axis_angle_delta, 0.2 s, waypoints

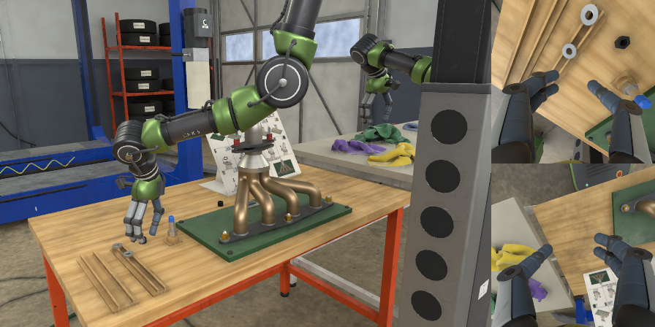R 290 -299 282, 0 0 -100, 18 98 0, 62, tips 0 -40 145, 12 39 146, -12 39 147. L 387 504 71, -2 16 -99, 52 -84 -15, 43, tips 0 31 146, 12 -29 147, -12 -29 147. Base. Camera -403 813 453, 76 -60 -25, -62 -78 -1

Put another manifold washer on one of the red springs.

right rotation: 0.45 -0.66 -0.59 0.1; gripper: 6.2; thumb: 0.0 0.0 0.0; index: 0.0 0.0 0.0
left position: 1.8 2.7 -0.5; rotation: -0.17 -0.09 0.98 32.6; gripper: 4.3; thumb: 0.0 0.0 0.0; index: 0.0 -0.1 0.0; middle: 0.0 0.0 0.1
base: 0.0 0.0 0.0
